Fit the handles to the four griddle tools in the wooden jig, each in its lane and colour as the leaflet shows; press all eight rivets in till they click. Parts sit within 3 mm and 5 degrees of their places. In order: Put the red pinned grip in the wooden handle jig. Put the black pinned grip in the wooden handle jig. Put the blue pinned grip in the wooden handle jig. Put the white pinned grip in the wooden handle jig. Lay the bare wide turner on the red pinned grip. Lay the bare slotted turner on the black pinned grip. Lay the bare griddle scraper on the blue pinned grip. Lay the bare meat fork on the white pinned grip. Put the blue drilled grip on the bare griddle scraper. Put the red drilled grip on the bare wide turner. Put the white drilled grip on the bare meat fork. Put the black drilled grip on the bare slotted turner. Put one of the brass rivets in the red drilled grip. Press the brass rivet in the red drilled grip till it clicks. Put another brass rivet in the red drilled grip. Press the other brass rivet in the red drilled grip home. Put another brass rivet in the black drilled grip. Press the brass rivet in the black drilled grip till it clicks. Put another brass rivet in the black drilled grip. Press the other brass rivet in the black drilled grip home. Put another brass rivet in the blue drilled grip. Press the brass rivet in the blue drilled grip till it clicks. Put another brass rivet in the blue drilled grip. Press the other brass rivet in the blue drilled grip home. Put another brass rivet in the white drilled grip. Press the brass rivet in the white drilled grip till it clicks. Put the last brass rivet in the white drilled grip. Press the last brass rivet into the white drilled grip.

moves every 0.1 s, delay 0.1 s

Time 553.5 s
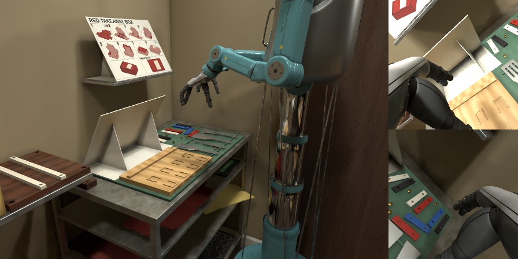C519 R520576640500600500409500541096t515488623i521606624m504606625e613524617 L503569537500600500591500459096t515512623i521394624m504394625e568528468

hold
R496492499499503500500 L499499492
R490481498497507499500 L498497480
R483468497496511498500 L496495465
R478458495495514497500e470491502 L494494454
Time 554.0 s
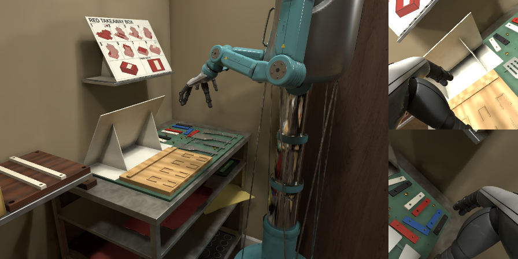C519 R517571640501600497412502547096t515488623i521606624m504606625e611524617 L502568532500600500591500459096t515512623i521394624m504394625e568527465

R475453494494517497500e465486508 L493494449
R475452495493517497500e463481511 L494494448
R476452496493517497500e462476513 L499499448
R476452496493517497500e462471516 L504506449
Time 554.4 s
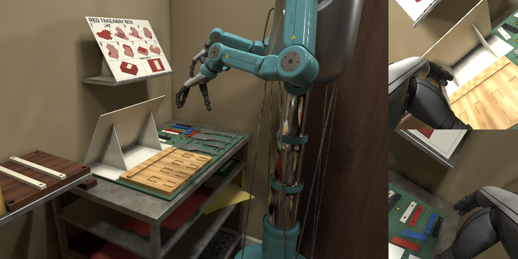C519 R507551637503599487426511567096t515488623i521606624m504606625e597518619 L500566510500600500591500459096t515512623i521394624m504394625e570521447

R476452495493517497500e462466517 L511516453
R476452496494517497500e462461516 L518524459
R476452496494517497500e463457513 L520526469
R476453496493517498500e465453510 L517522480
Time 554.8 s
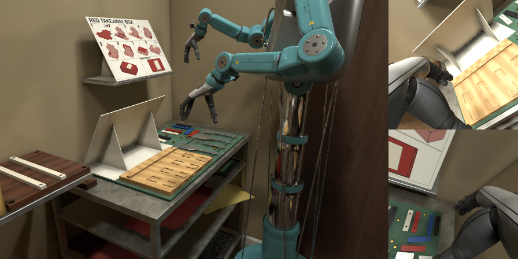C519 R497530635503597477446521582096t515488623i521606624m504606625e580504626 L506573491500600500591500459096t515512623i521394624m504394625e578511432

R479459496494515498500e471456505 L511515489
R484468497496511498500e478464501 L505507495
R490480498497507499500e487478500
hold
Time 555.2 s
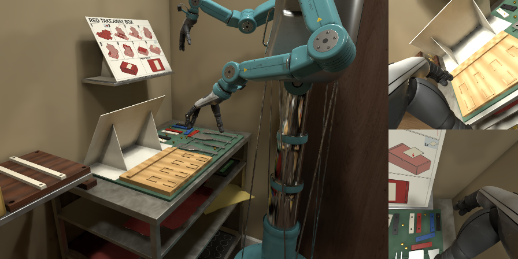C519 R488514633500595470464529589096t515488623i521606624m504606625e568486628 L510578487500600500591500459096t515512623i521394624m504394625e583509430

hold
hold
hold
hold
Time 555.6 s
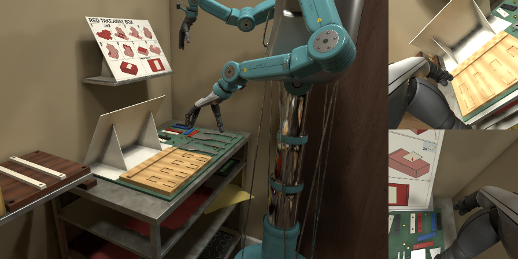C519 R488513633500595469465529589096t515488623i521606624m504606625e566484628 L510578487500600500591500459096t515512623i521394624m504394625e583509430

B500501501
B502506510
B505514524
B509524540
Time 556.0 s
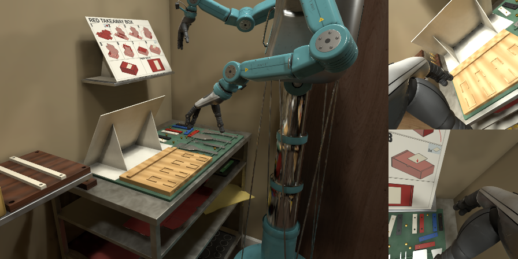C519 R485513629500595468463530588096t515488623i521606624m504606625e565484627 L510578484500600500592500461096t515512623i521394624m504394625e584509429

B511532553
B512537562
B513540566
B513540567
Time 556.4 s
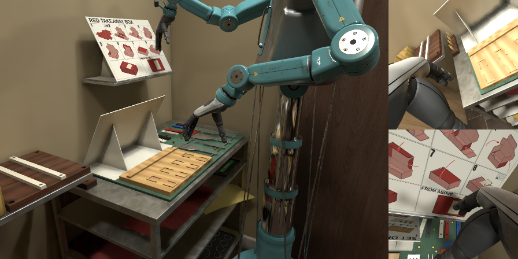C519 R463513600505595469451530582096t515488623i521606624m504606625e542484609 L509578460500600500597500474096t515512623i521394624m504394625e591509416

B512538564
B511534557
B509527546
B506519532
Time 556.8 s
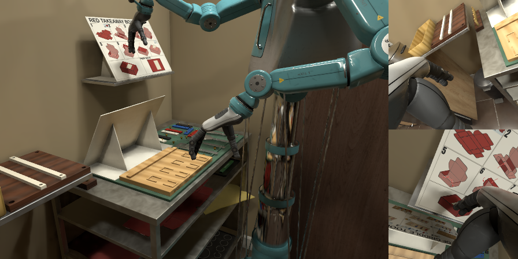C519 R441513557511595471436529571096t515488623i521606624m504606625e516484581 L514578429500600500600500494096t515512623i521394624m504394625e603509402

B503509516
hold
hold
hold
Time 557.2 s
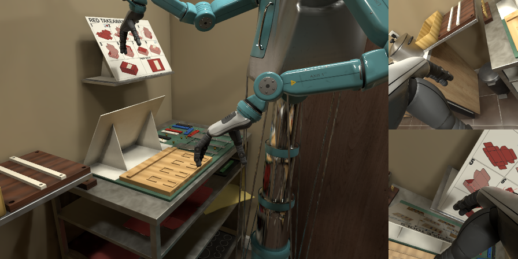C519 R437513543513595472432529567096t515488623i521606624m504606625e510484571 L517578420500600500600500500096t515512623i521394624m504394625e608509398

hold
hold
hold
hold
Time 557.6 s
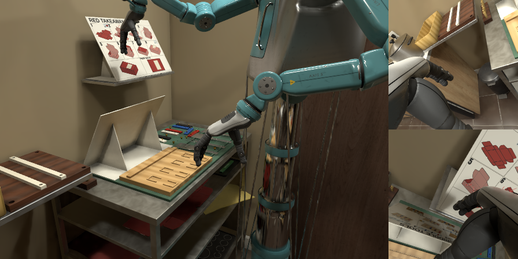C519 R437513543513595471432529567096t515488623i521606624m504606625e510484572 L517578420500600500600500500096t515512623i521394624m504394625e607509398

hold
hold
hold
hold
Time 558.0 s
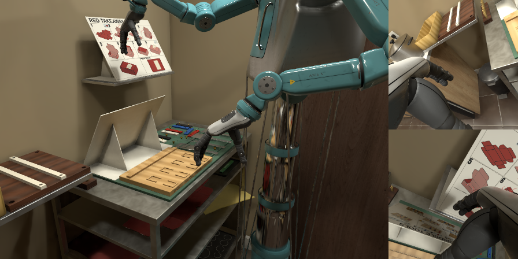C519 R437513544513595471432529567096t515488623i521606624m504606625e510484572 L517578420500600500600500500096t515512623i521394624m504394625e607509398

Re501505492
Re503510485
Re503511482
Re503509482
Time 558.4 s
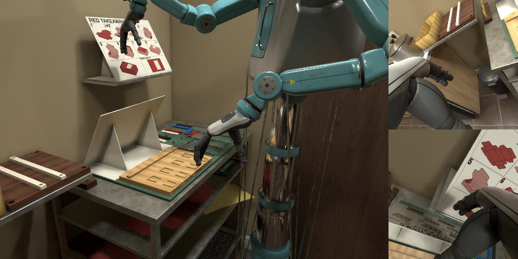C519 R437513544513595471432530567096t515488623i521606624m504606625e511486569 L517578420500600500600500500096t515512623i521394624m504394625e607509398

Re503507481
hold
hold
hold
